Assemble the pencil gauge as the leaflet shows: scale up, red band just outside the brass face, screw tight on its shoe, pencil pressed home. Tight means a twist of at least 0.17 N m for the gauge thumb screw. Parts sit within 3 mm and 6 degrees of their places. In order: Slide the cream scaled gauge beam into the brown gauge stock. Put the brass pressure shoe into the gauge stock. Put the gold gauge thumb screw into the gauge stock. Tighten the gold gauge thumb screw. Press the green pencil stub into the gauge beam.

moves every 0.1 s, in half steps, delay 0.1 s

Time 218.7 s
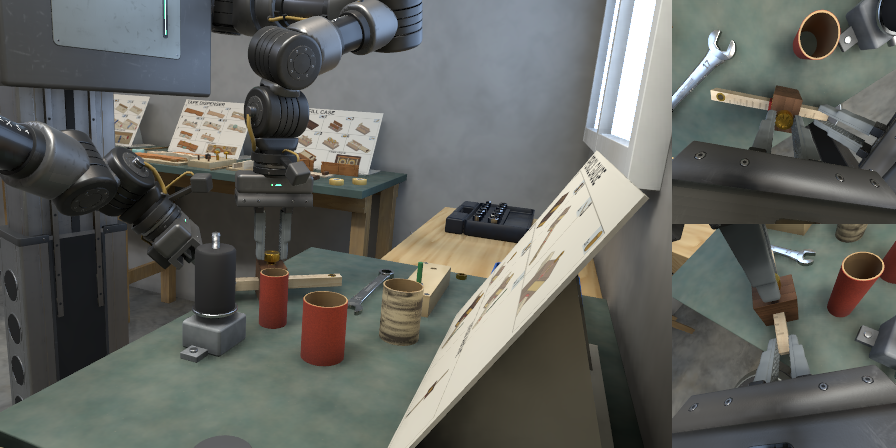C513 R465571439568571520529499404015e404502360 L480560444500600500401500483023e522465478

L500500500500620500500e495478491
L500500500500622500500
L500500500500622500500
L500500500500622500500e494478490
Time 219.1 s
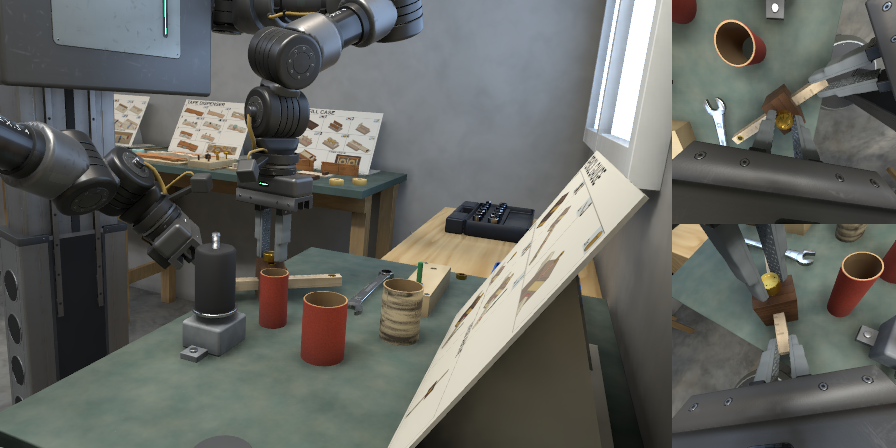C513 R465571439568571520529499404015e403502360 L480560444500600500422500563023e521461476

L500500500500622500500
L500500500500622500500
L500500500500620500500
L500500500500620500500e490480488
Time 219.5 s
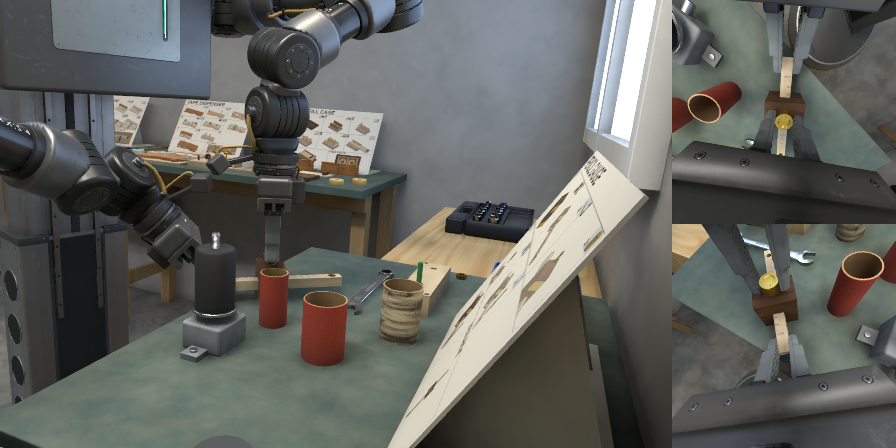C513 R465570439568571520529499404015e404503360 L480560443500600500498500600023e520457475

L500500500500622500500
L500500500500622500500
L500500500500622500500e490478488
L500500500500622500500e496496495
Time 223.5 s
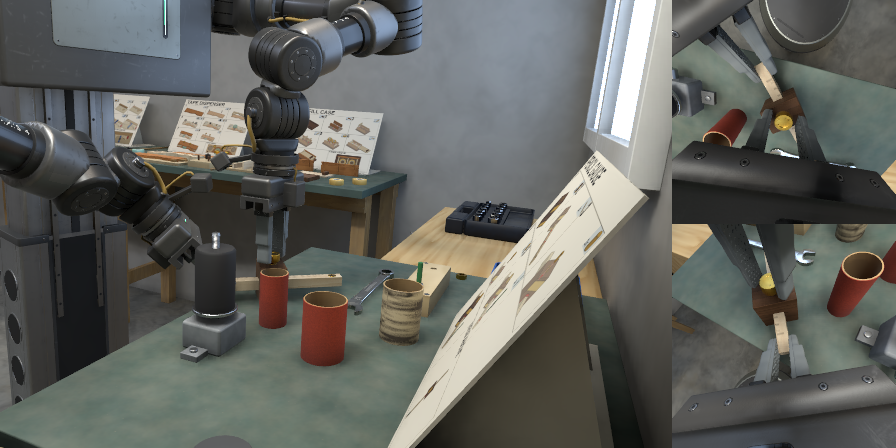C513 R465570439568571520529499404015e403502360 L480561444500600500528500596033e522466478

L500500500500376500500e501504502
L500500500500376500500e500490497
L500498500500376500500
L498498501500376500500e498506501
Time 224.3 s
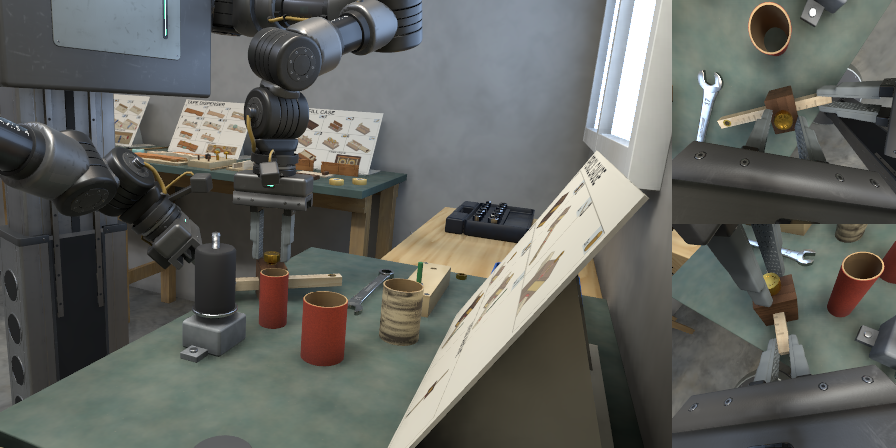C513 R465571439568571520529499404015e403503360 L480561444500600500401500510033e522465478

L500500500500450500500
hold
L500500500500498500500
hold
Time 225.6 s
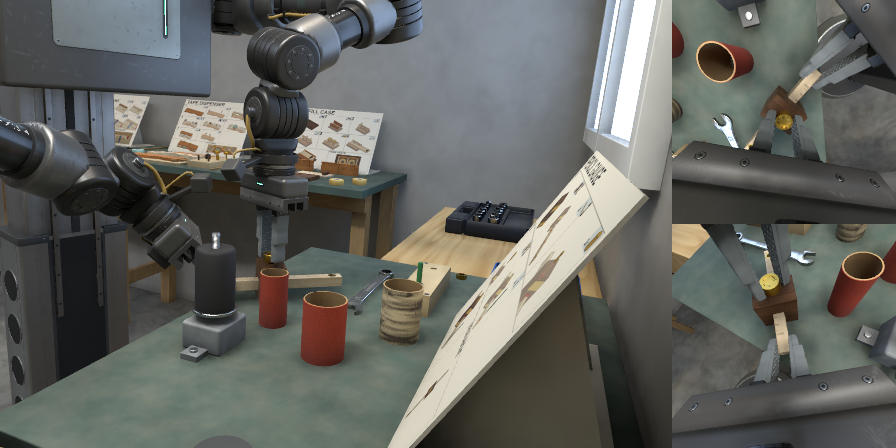C513 R465571439568571520529499404015e403503360 L480561444500600500441500581023e521461476

L500500500500618500500
L501500502500618500500
L501500502500616500500e494482490
L501500502500616500500
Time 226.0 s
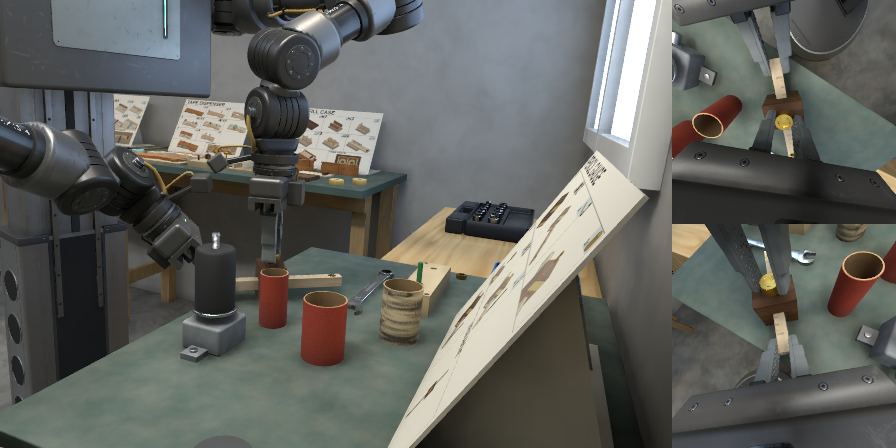C513 R465571439568571520529499404015e404502360 L480561444500600500521500598023e520458475

L501500502500616500500
L500500503500620500500e491478489
L500500503500618500500
L501500502500618500500e497490497
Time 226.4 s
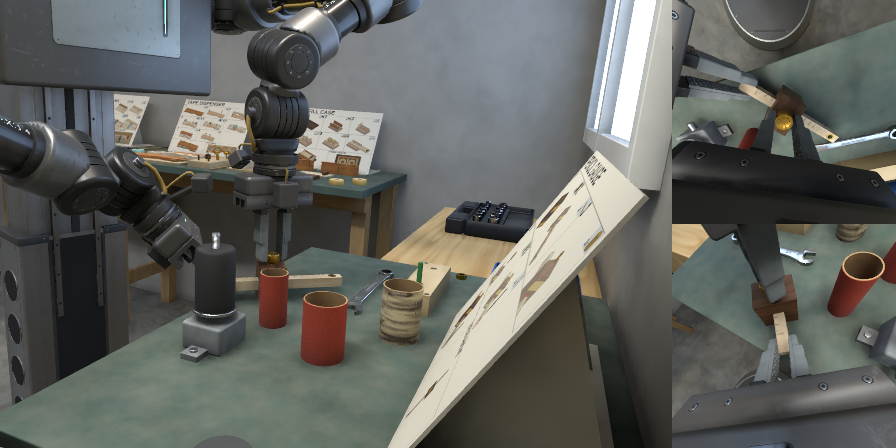C513 R465571439568571520529499404015e403502361 L480561444500600500587500550023e518453473

L501500502500618500500e503504503
L501500502500618500500
L501500502500618500500e501502502
L501500502500612500500e504506505
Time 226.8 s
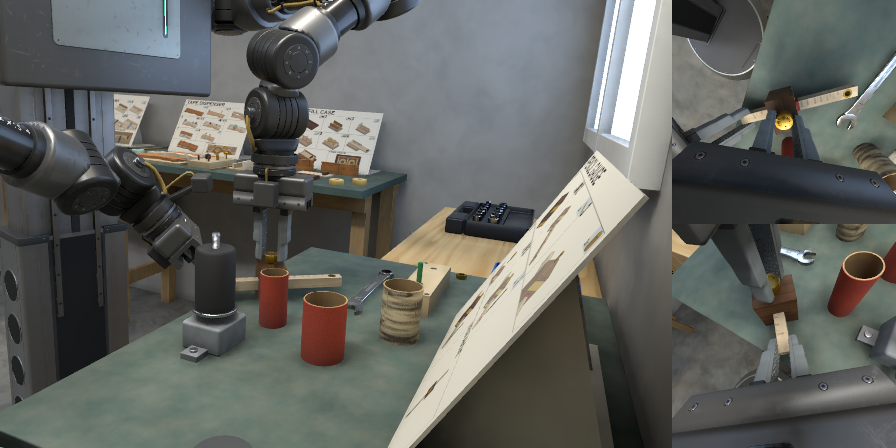C513 R465571439567571520529499404015e404502360 L480561444500600500595500469023e518452472

L501500502500588500500
L501500502500560500500
L500500500500544500500
L499500498500540500500
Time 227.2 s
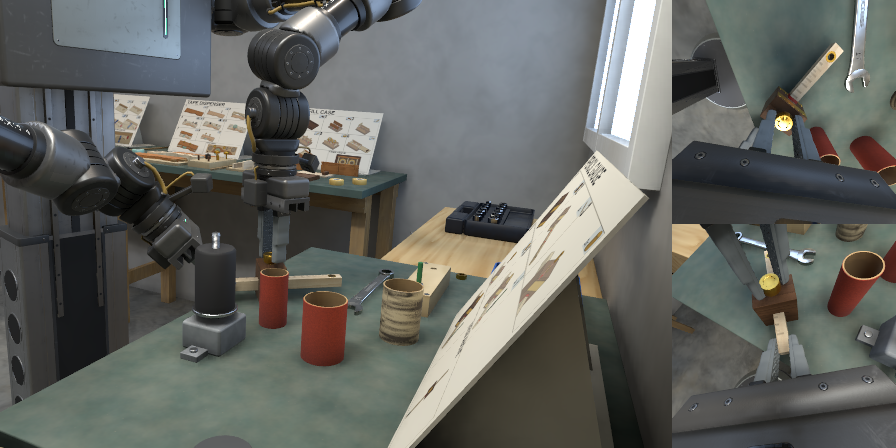C513 R465571439568571520529499404015e403502360 L480561444500600500564500423024e518452472

R500500500 L500500500500494500500
hold
hold
hold
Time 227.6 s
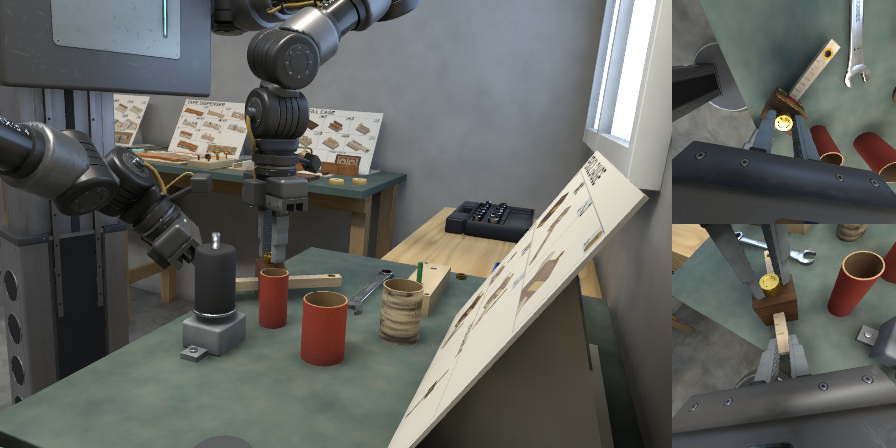C513 R465571439567571520529499404015e403502360 L480561444500600500563500422023e518452472

hold
L500500500500506500500
L500500500500516500500
L500500500500520500500
L500500500500520500500
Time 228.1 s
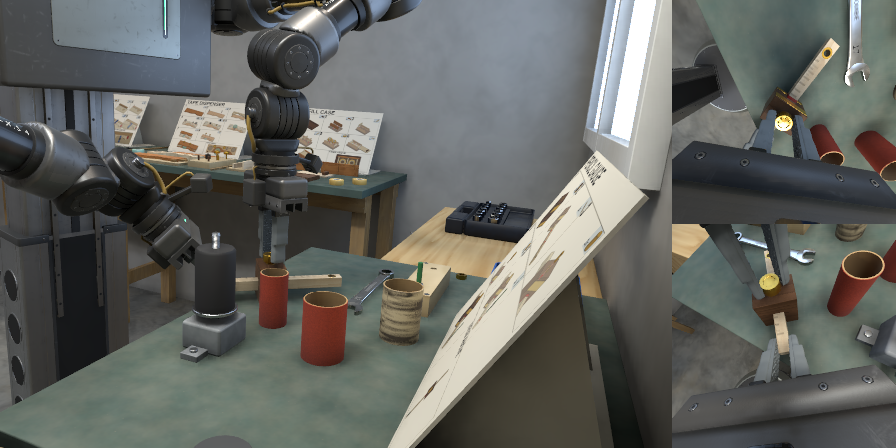C513 R465571439568571520529499404015e403503360 L480561444500600500560500420023e518452472

hold
hold
hold
L500500500500510500500
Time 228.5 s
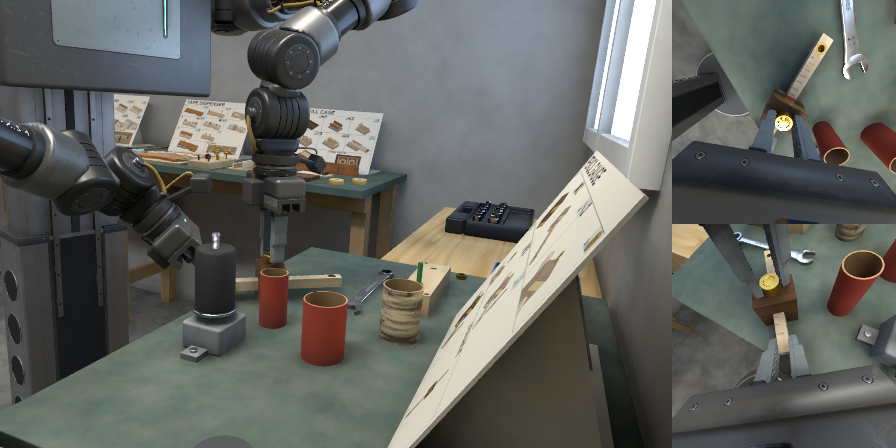C513 R465571439568571520529499404015e403503360 L480561444500600500553500415023e518452472

L500500500500518500500
L498500501500522500500
L498500501500520500500
hold
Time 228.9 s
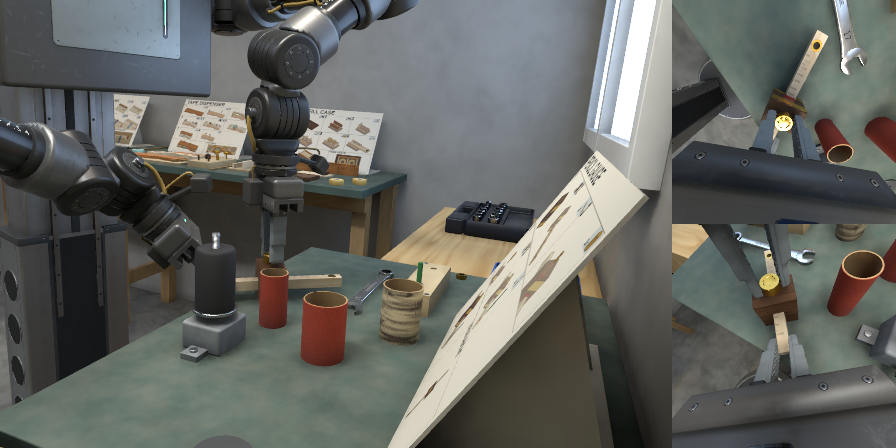C513 R465571439568571520529499404015e403503360 L480561444500600500545500411023e517452472

L498500501500506500500
hold
hold
L498500501500502500513
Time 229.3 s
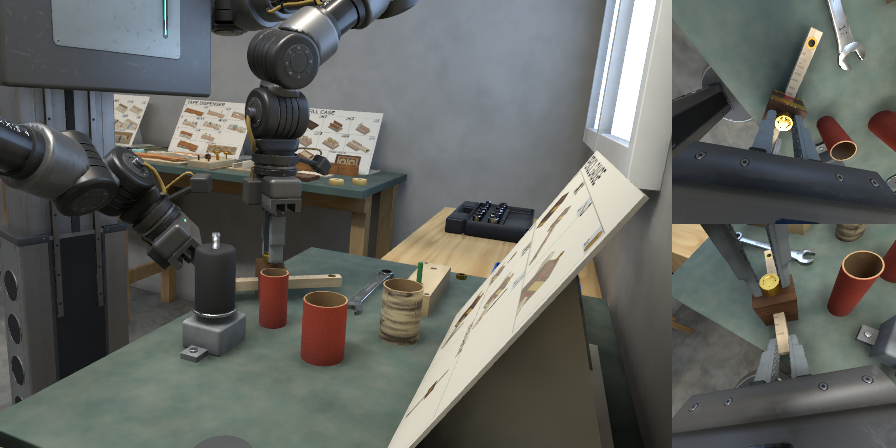C513 R465571439568571520529499404015e403503360 L480561444500600500540500408023e517452472

hold
L500500500
hold
L500498500
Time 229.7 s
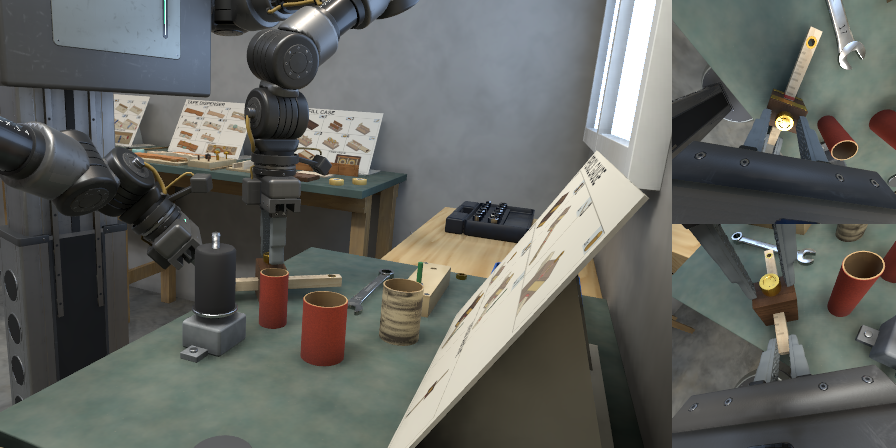C513 R465571439568571520529499404015e403503360 L480561444500600500539500408036e517452472

L503492500500498500500
L507484499500494500500
L517474499502482499500
L527466498503470497500
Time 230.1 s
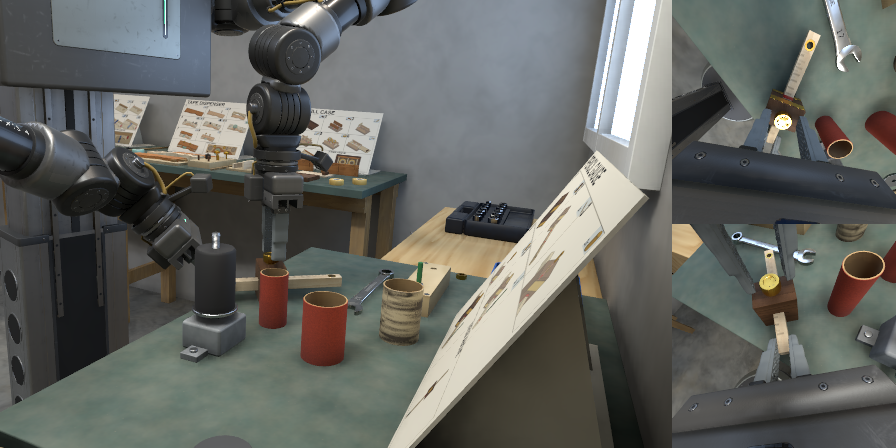C513 R465571439568571520529499404015e403503360 L481559444500600500542500409036e518450472

L543464498506454498500e509466516
L553464498507440496497
L561470498510432497500
L562478500513428497500
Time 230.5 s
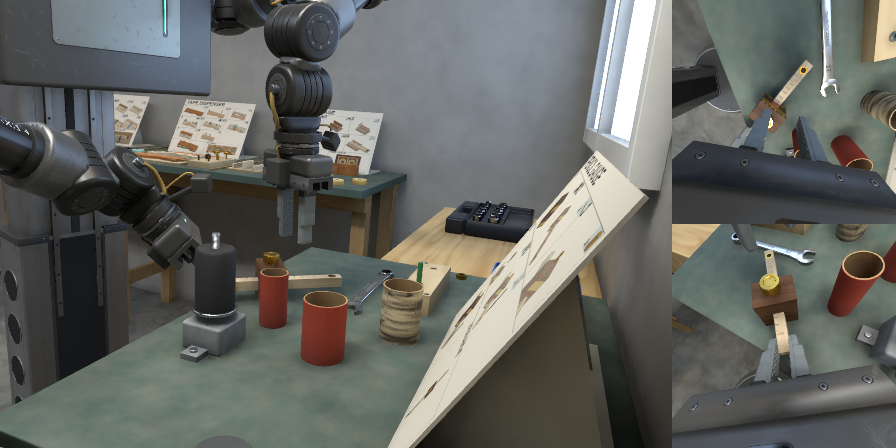C513 R465571439568571520529499404015e403502361 L490551443502600505571502430036e520444476

L564486501514428498500
L562490503514426498500
L562494503514428498500
L562496503516428500500
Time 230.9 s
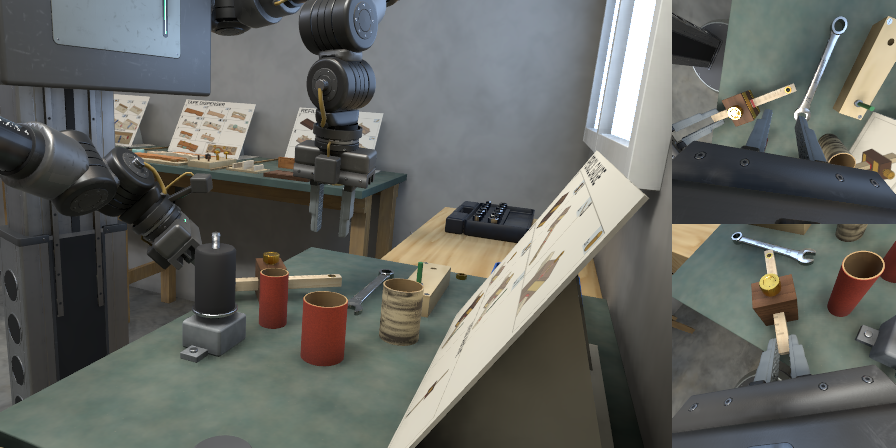C513 R465571439568571520529499404015e403502360 L503548443497599515597506476033e522444480

L559498502516428500500
L558500501514428498500
L557502499513428497500
L556506498513428497500
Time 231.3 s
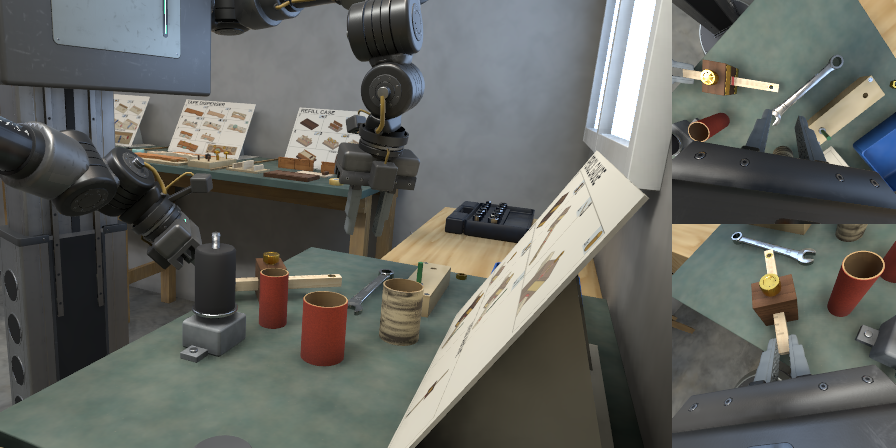C513 R465571439568571520529499404015e403502360 L515548444488597522596506528033e524448481

L553508498512428498500
L551510496509428498500
L550514497506426500500
L548518499506426500500
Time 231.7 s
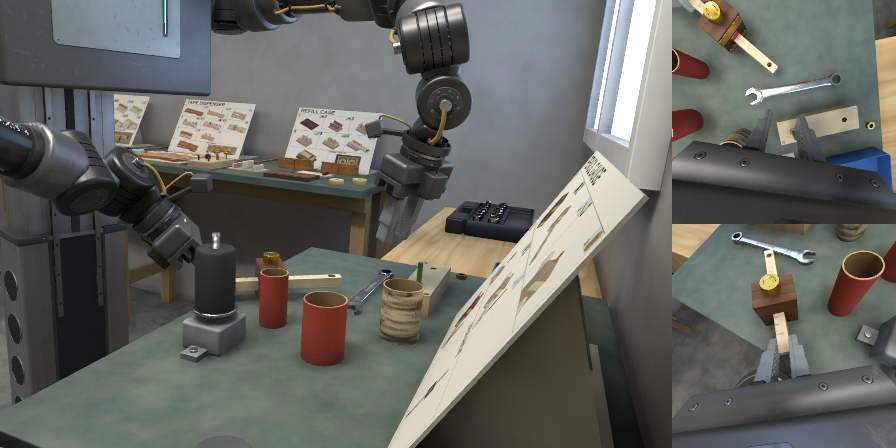C513 R465571439568571520529499404015e403502360 L526550443478595520569501573033e524454481

L546522498504432502500
L539526496503440503500
L530532498501452504500
L520532499500466503500
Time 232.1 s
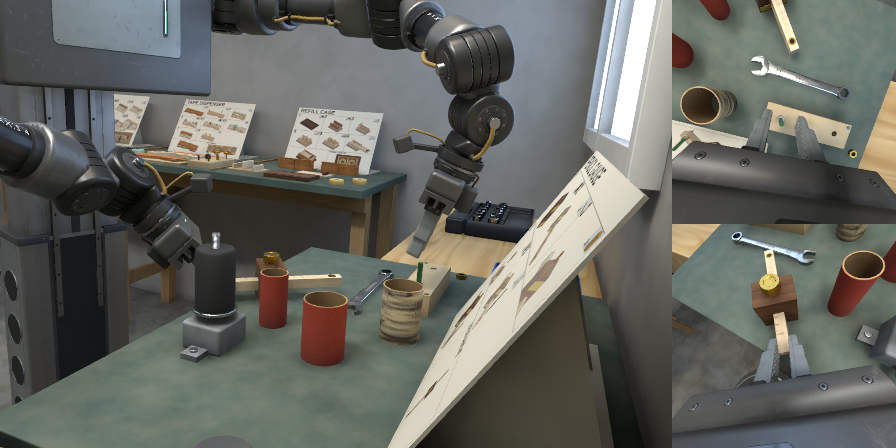C513 R465571439568571520529499404015e403502360 L535555442468594509528500596033e525462482

L510530499500482500500
L504526499
L502520499
L500514500500500500500
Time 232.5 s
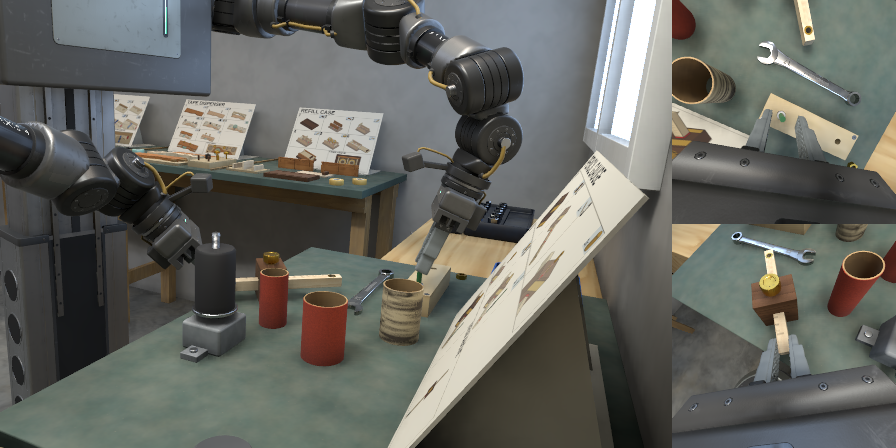C513 R465571439568571520529499404015e403502360 L537561442466594506516500599033e524468482

hold
hold
hold
L499498498
hold
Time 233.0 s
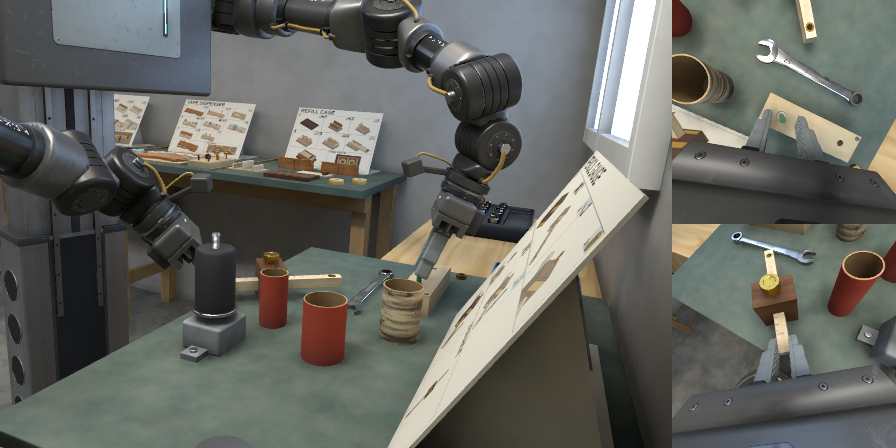C513 R465571439568571520529499404015e403502360 L537562442466594506516500599033e523470481

L499500496
L499500496500500500467
hold
hold
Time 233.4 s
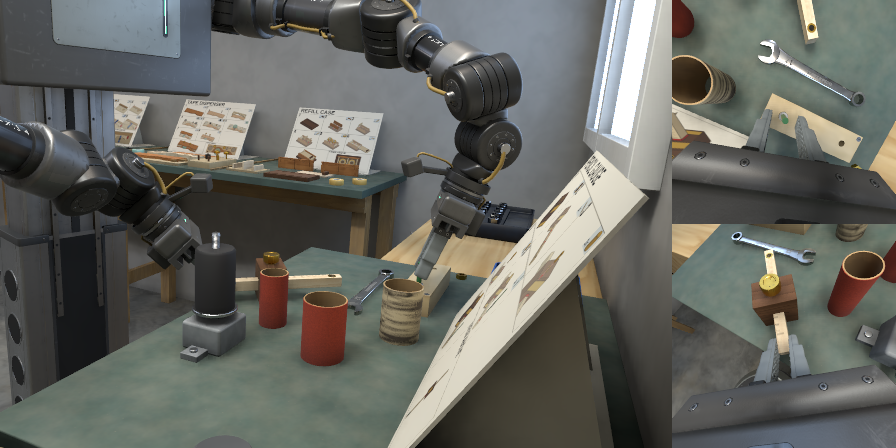C513 R465571439568571520529499404015e403502360 L537562441466594506516500599033e522470480

hold
hold
hold
hold
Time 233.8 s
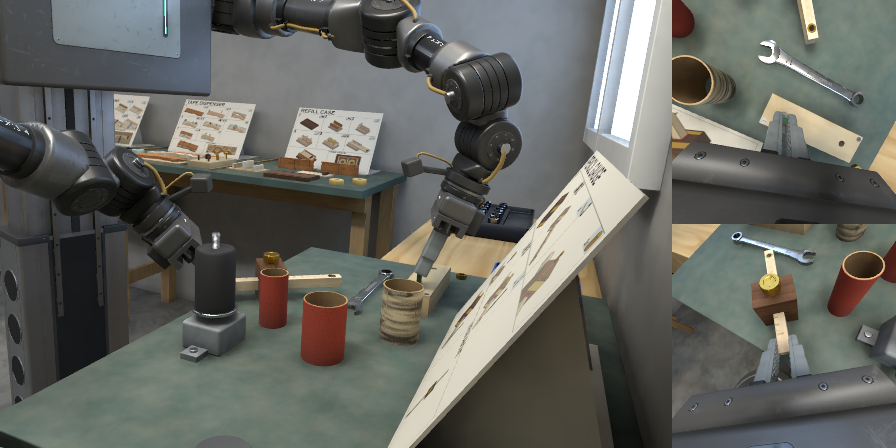C513 R465571439568571520529499404015e403502360 L537562441466594506516500599006e522470480

L500496500
L500490500
L500480500
L498472501
L494462502500504500500
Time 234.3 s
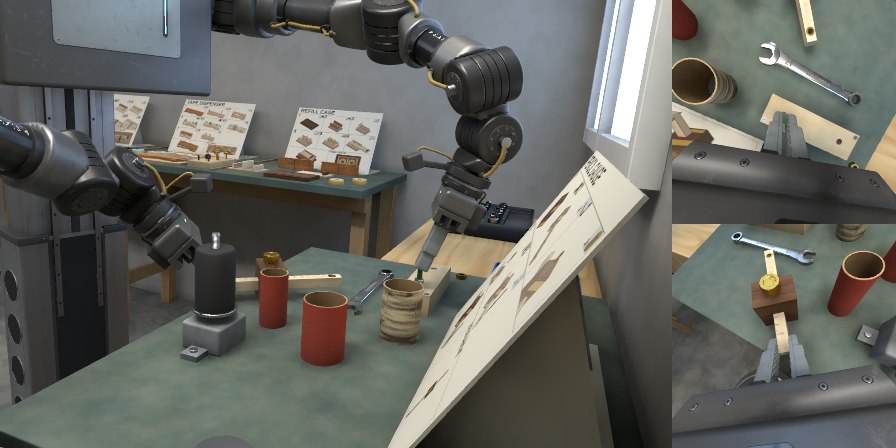C513 R465571439568571520529499404015e403502360 L537559441466594506516500599006e523468481

L485458504500508500500e520456520
L465458511501518502500e519446526
L441464520504530502500
L411474528504542502500
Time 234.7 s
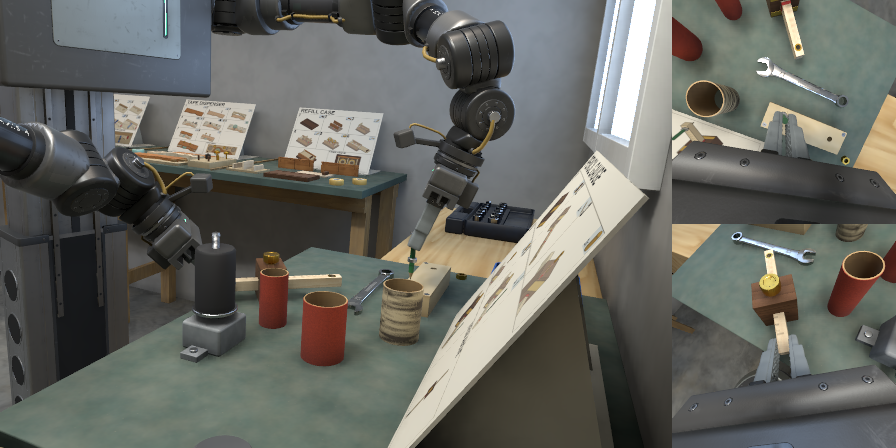C513 R465571439568571520529499404015e403503360 L532551443467594509525499597006e526460485

L391484532501552502500
L389498530498554501500
L404508526498548501500
L430518517500536503500
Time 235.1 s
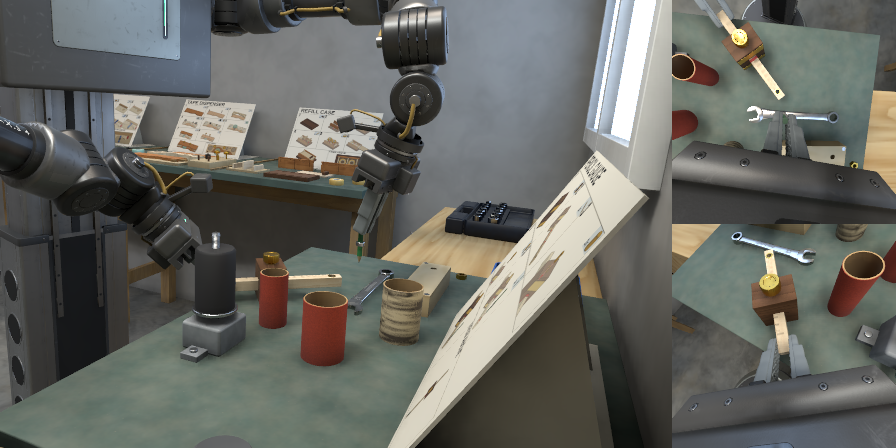C513 R465571439568571520529499404015e403503360 L511549449473594520557499582006e529454489

L457520510498524501500
L480516504
L493512501
hold
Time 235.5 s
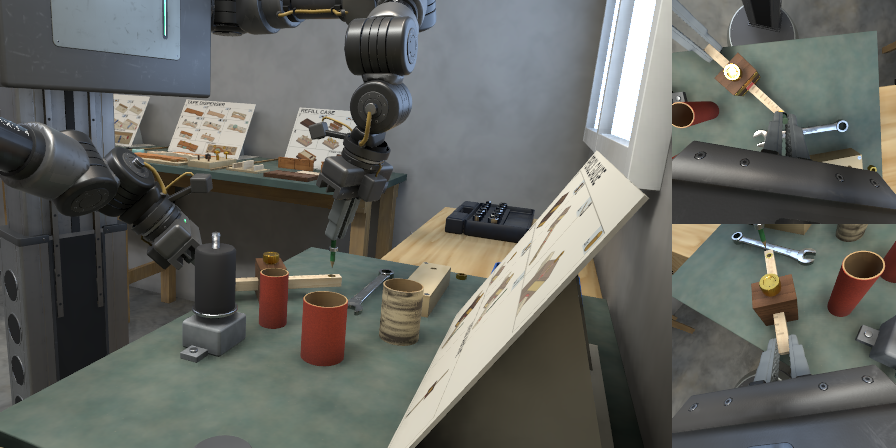C513 R465571439568571520529499404015e403503360 L503552451475594524568500573006e528456488

hold
hold
L500502500
L502506499
L502512499
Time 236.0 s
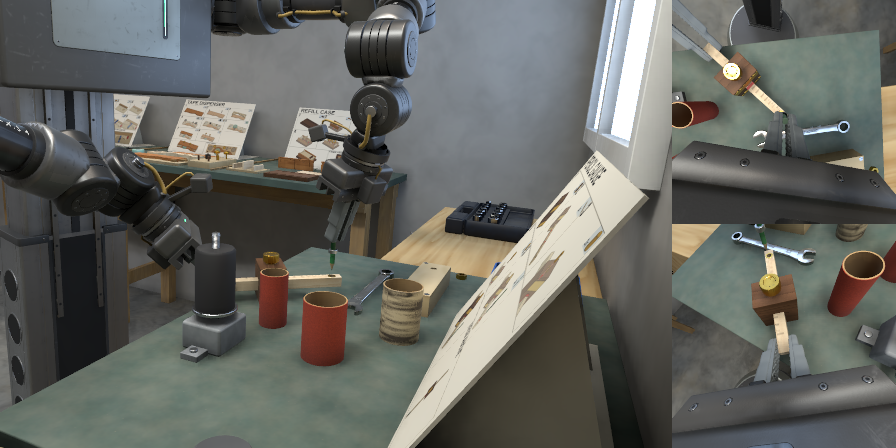C513 R465571439568571520529499404015e403503360 L503553451475594523568500573006e528457487

L500516497
L502520499
L502524499
L500526500
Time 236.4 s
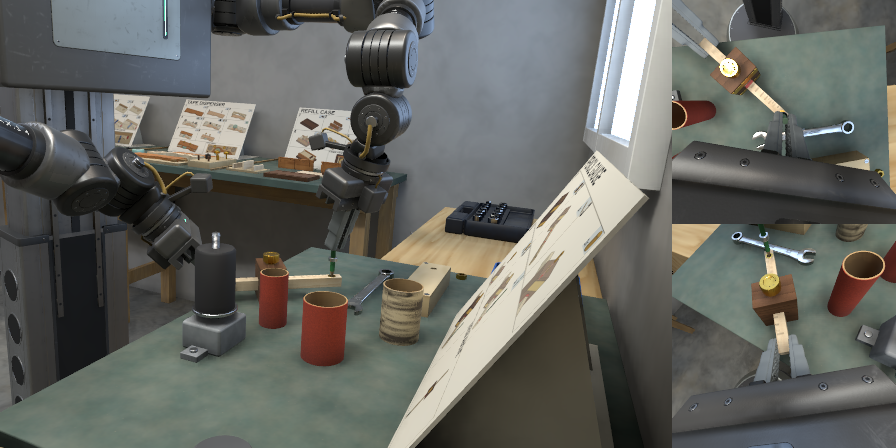C513 R465571439568571520529499404015e403503360 L504557450475594524568500573006e527459486

L498524501500502500500
L500520500
L500516500
L500512500
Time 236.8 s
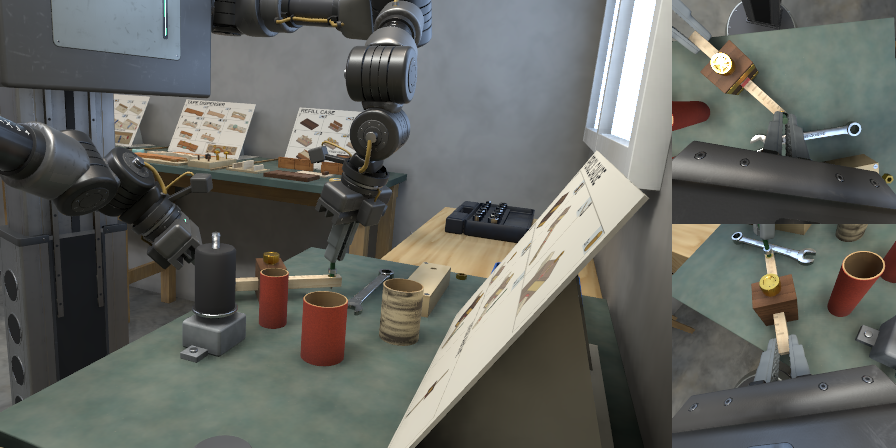C513 R465571439568571520529499404015e403503360 L504561450475594524569500572006e526462485

R500502500 L500510500
R500504500 L500508500
R500508500 L500510500
R500510500 L500514500
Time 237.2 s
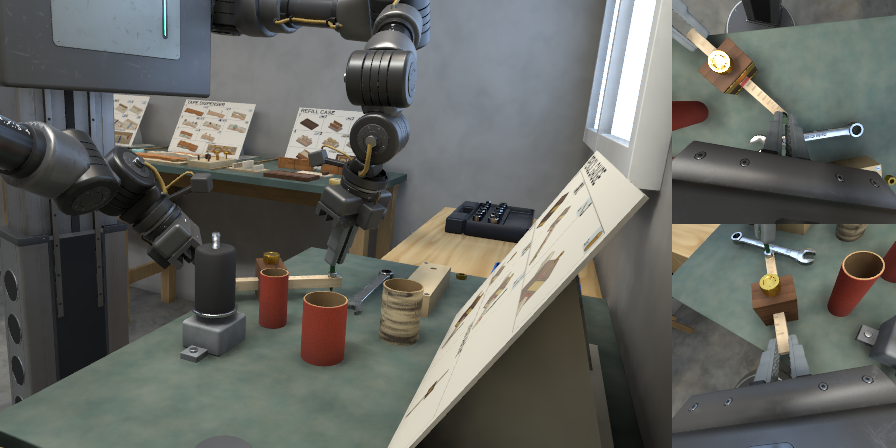C513 R465571439568571520529499404015e404502360 L504562450475594524569500572006e526464485

R500512500 L500516500
L500518500
R500514500
hold
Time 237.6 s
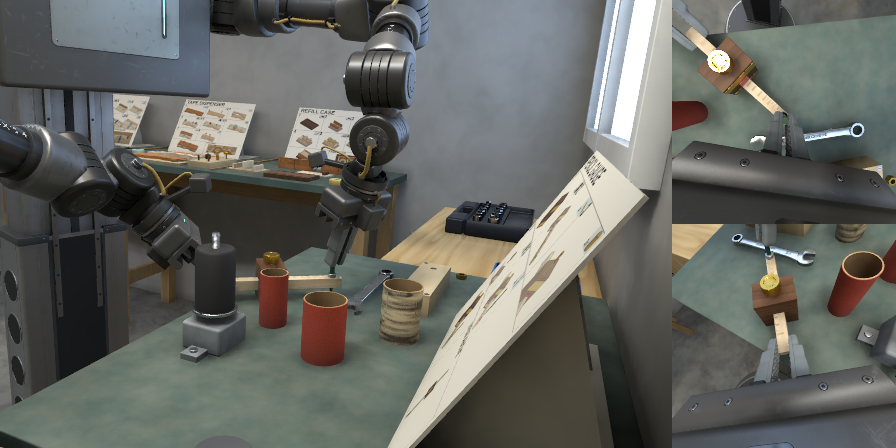C513 R465571439568570520529499404015e403503360 L504563450475594524569500572006e526464485

hold
R499512498 L501514502
L501510502
R499508498 L501506502
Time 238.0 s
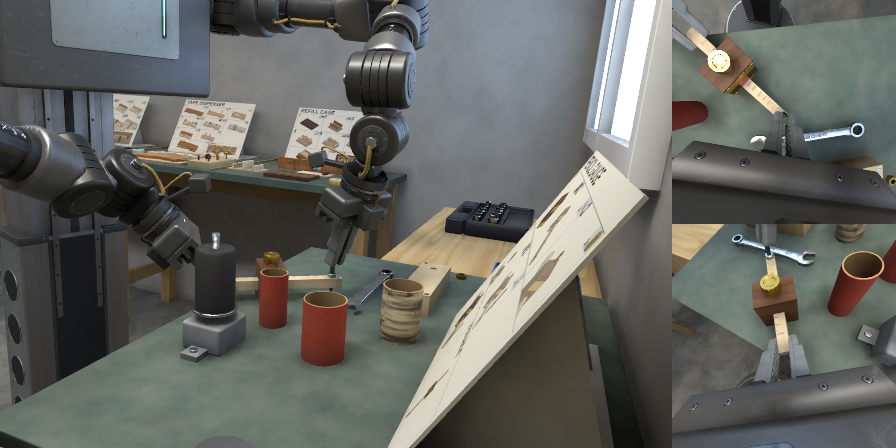C513 R465571439569570520528499404015e403504360 L504563450475594524569500572006e526464485

L500502500
R500504500 L500498500
R500502500 L500494500
L500492500
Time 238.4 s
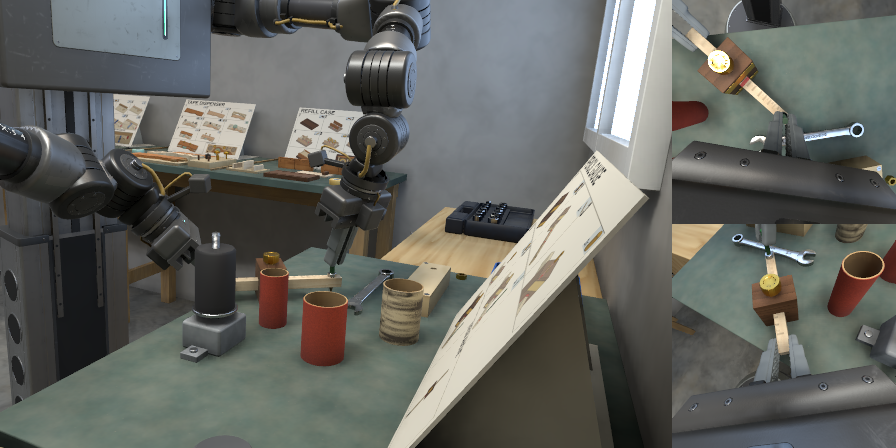C513 R465571439568570520529499404015e402504360 L503563450475594524569500572006e526464485

L500492500e499486498
R497500500
hold
hold
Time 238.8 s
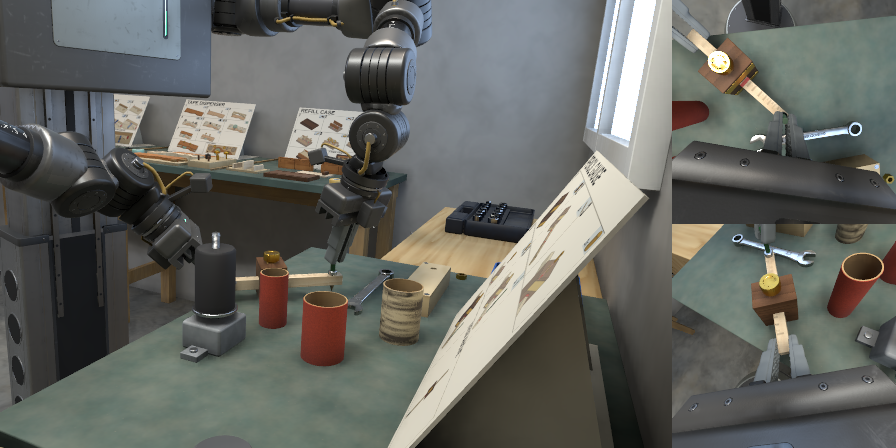C513 R465570439568570520529499404015e403503360 L504562450476594524569500572006e526462485

hold
hold
hold
hold
R496504501
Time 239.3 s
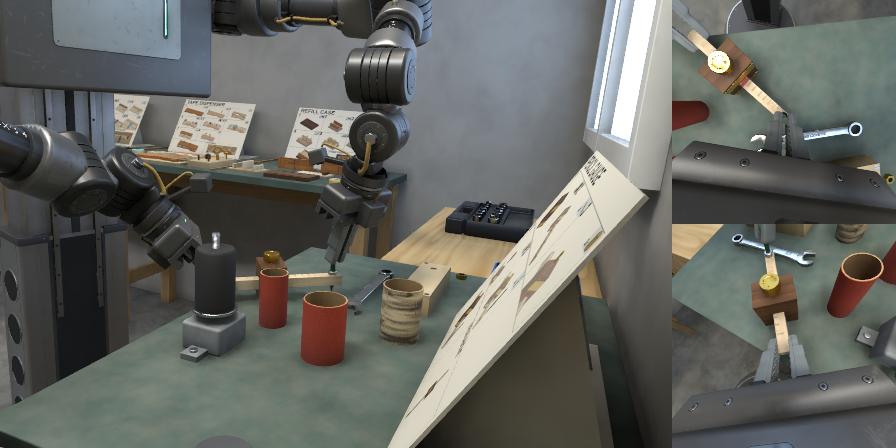C513 R465570439568570520529499404015e403503360 L504562450476594524569500572006e526462485

hold
hold
hold
L500500500
R497502500500500503515 L500504500500500500519
